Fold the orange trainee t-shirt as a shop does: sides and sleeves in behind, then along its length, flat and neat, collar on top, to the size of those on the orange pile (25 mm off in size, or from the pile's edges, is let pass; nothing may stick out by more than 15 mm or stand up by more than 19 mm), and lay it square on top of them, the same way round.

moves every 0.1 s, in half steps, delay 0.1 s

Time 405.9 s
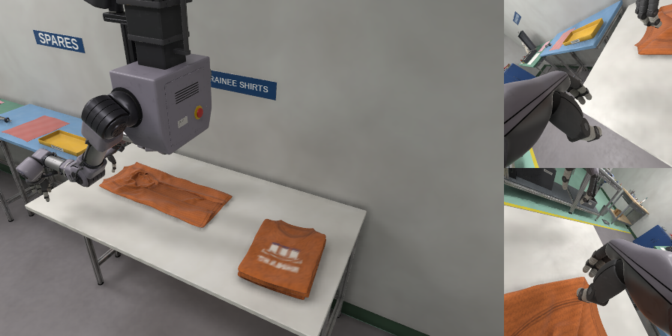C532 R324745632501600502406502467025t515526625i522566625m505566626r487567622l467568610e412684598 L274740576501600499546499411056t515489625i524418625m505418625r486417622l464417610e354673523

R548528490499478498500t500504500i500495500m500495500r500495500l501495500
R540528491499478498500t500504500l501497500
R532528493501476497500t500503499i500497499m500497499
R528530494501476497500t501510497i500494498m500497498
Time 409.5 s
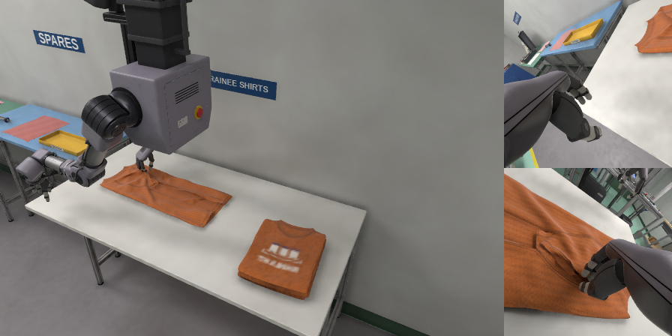C532 R361759665504600504429506430010t515535624i522559626m505560625r488560622l469561610e425679628 L274739576501600499546499411056t515489625i524418625m505418625r486417622l464417610e354673523

R489438476
R485440467
R487460475
hold
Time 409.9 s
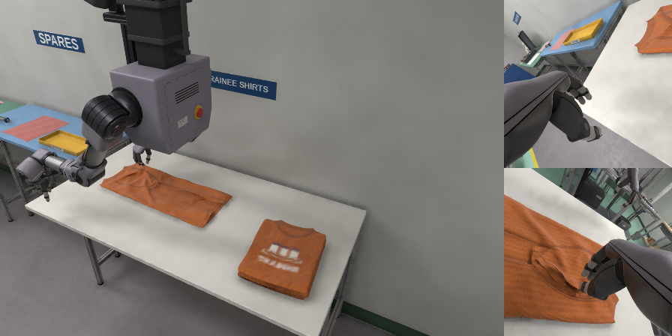C532 R358746660504600505429506430010t515535624i522559626m505560625r488560622l469561610e431682625 L274739576501600499546499411056t515489625i524418625m505418625r486417622l464417610e354673523

hold
hold
Ri500501500
Rt514505499i501509502m500505502r500501500
Rt537520491i504543499m500528506r499515503l499505500
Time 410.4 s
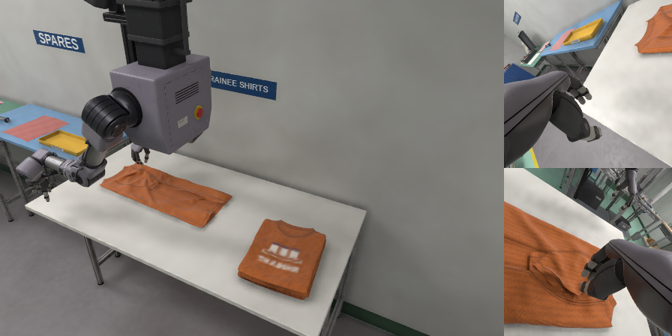C532 R358746660504600504429506430010t515535624i522560626m505560625r488560622l469561610e430682625 L274739576501600499546499411056t515489625i524418625m505418625r486417622l464417610e354673523

Rt548538477i506563487m500557501r496544501l496518500
Rt535550463i507569470m500578482r494563490l492540493
Rt505552458i505543473m500565471r494561479l490548483
Rt489535471r496541476l491541477
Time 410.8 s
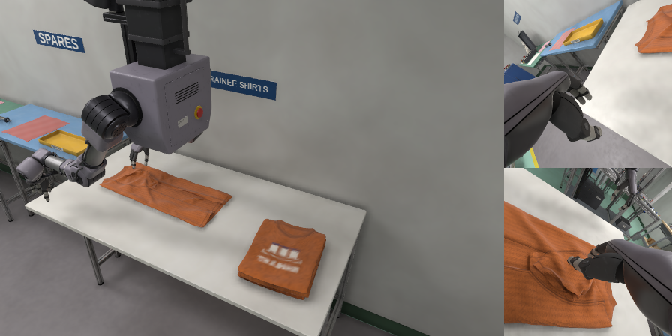C532 R358746660504600504429506430038t569577596i529631609m505630622r483612620l463590608e430682625 L274739576501600499546499411056t515489625i524418625m505418625r486417622l464417610e354673523

Rt488517486i501507493l495523482
Rt493505497m500504496r499509491
Rt498502499r499505496
R502498499497502503500l500501499 L500492500
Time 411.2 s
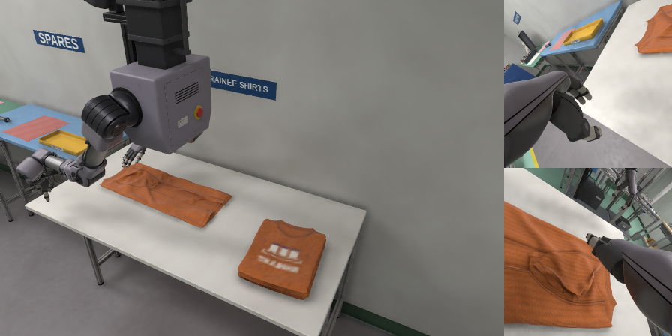C532 R358746660504600504429506430030t556603575i530643597m505653602r480643599l456621587e430682625 L274739576501600499546499411056t515489625i524418625m505418625r486417622l464417610e354673523

R502498499493506510500 L500486500
R502498499490510513500r500500499 L500482500
R503498497489510516500t501500500r500499500l500500499 L500478500
R503498497488510518500 L500472500
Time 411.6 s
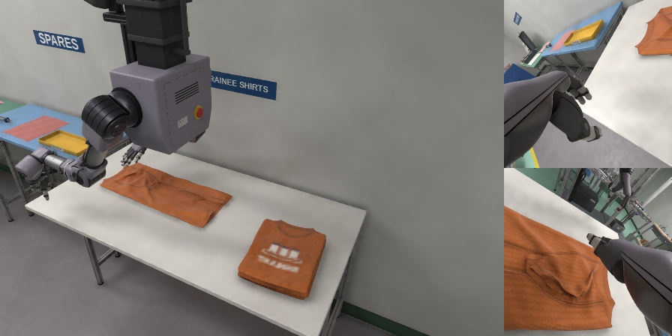C532 R358745660497600499425497434030t556604574i530643597m505653602r480645598l456622586e436682627 L274736576501600499546499411056t515489625i524418625m505418625r486417622l464417610e355674523

R504498498487512519500 L500470500
R504500500487514519500t497501500l500499501 L500470500
R504502498486514522500t496501500r500501500l500502497 L500470500
R505504496486514522500t497501500 L500468500
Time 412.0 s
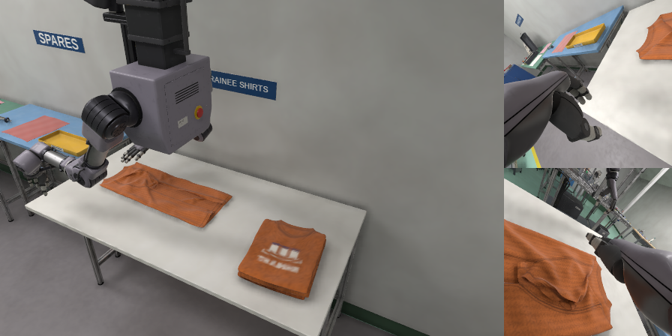C532 R358745659482598491421480442030t556604574i530643597m505653602r480644598l456619589e444681629 L273730576501600499546499411056t515489625i524418625m505418625r486417622l464417610e356674523

R505506496486514522500t501500500 L500468500
R503506497486514522500r500500499 L500468500
R504506498487512519500r500499500 L500470500
R504506498488512518500t501500500 L500472500
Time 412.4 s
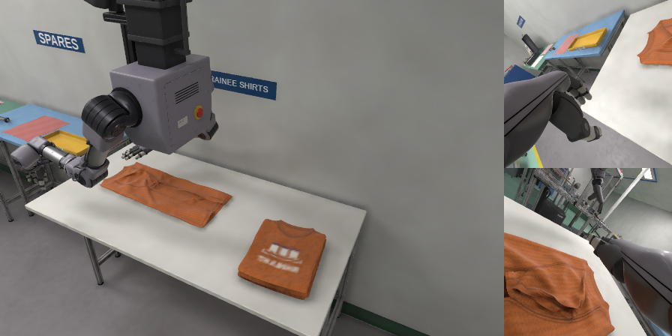C532 R358746658466592483420462454030t556604574i530643597m505653602r480645598l456620589e449680631 L274723576501600499546499411056t515489625i524418625m505418625r486417622l464417610e356674524

R501506497489512516500 L500476500
R503508497490510513500 L500478500
R502506499492506512500 L500482500
Rt498501500
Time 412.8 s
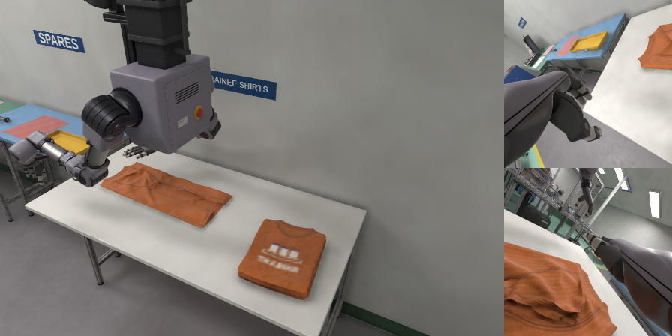C532 R359747657454587479422450463030t557603574i530643597m505653602r480644597l456620588e451680631 L274718576501600499546499411056t515489625i524418625m505418625r486417622l464417610e356674524

R500500500
R499500498500500500500 L500500500
Rt500499500
Rt501499500
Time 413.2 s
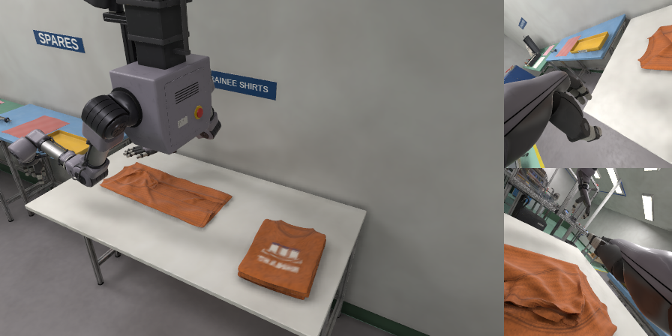C532 R358747657453585479422448464029t555604574i530643597m505653602r480644597l456620588e451680631 L274717576501600499546499411056t515489625i524418625m505418625r486417622l464417610e356674524

R500508500t501500500e500508500 L500508500e500508500
R500522500e500522500 L500522500e500522500
R500536500e500536500 L500538500e500536500
R502548499t499500500e496542500 L500548500e500542500
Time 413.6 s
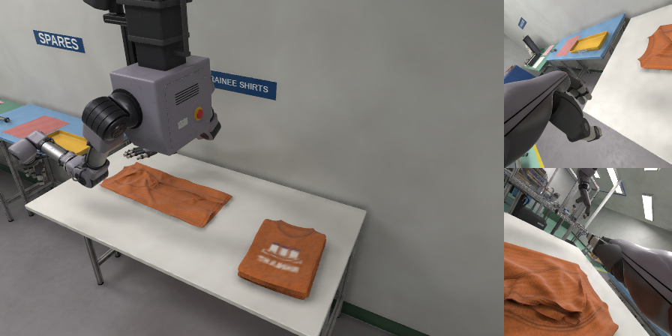C532 R358750657453585479422448464030t556604574i530643597m505653602r480644597l456620588e451684631 L274720576501600499546499411056t515489625i524418625m505418625r486417622l464417610e356678524

R500550500e494542501 L500548500e502542499
R500546500e496542500 L500546500e502542499
R500540500e500542500 L500542500e500542500
R500542500e500542500 L500542500e500542500
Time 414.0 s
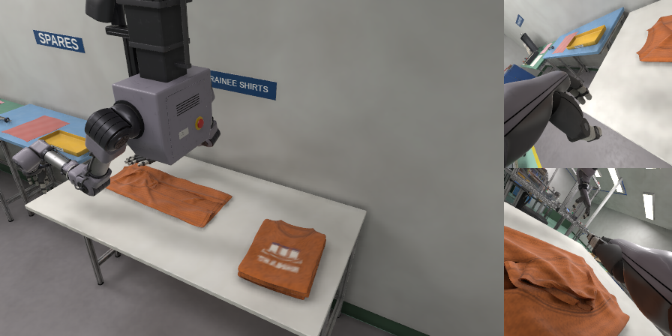C532 R358761657453585479423448464030t555604574i530643597m505653602r480644597l456620588e450693631 L274731576501600499546499411056t515489625i524418625m505418625r486417622l464417610e356687524

R500544500e500542500 L500542500e500542500
R500542500e500540500 L500542500e500542500
R500540500e500542500 L500542500e500542500
R500536500e504540500 L500536500e500542500
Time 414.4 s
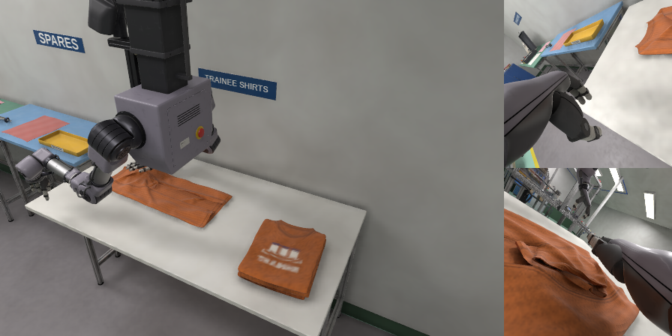C532 R358770657453585479422448464030t555604574i530643597m505653602r480644597l456620588e450702631 L274740576501600499546499411056t515489625i524418625m505418625r486417622l464417610e356696524

R500526500e512538501 L500524500e501538502
Rl500499501e509520500 L500510500
R501502502l500502497
hold
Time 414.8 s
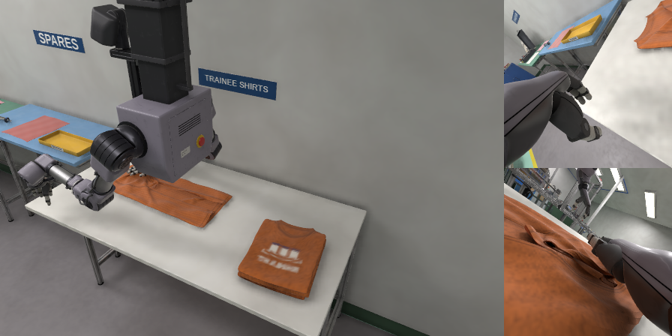C532 R359774657453585479422448464030t555604574i530643597m505653602r480644597l456619589e451707631 L274744576501600499546499411056t515489625i524418625m505418625r486417622l464417610e356701524

hold
hold
R500504500
R500514500
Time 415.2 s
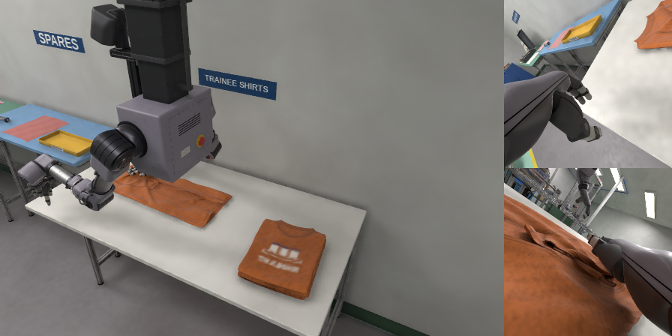C532 R359775657453585479422448464030t555604574i530643597m505653602r480644597l456620588e451707631 L274744576501600499546499411056t515489625i524418625m505418625r486417622l464417610e356701524

R500526500
R499532498
R497530499
R500528500
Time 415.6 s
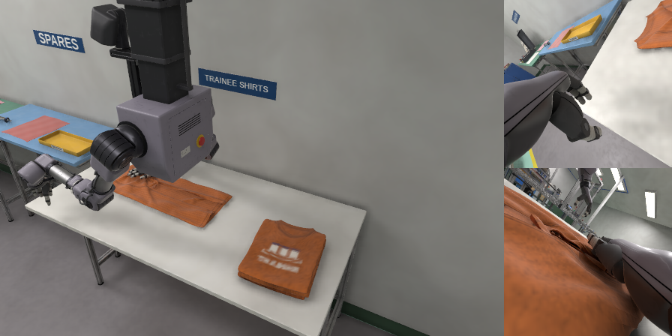C532 R358780657452585479423448464030t555604574i530643597m505653602r480644597l456620588e445707631 L274744576501600499546499411056t515489625i524418625m505418625r486417622l464417610e356701524

R500526500
R500522500
R499522498
R501522497l500499500
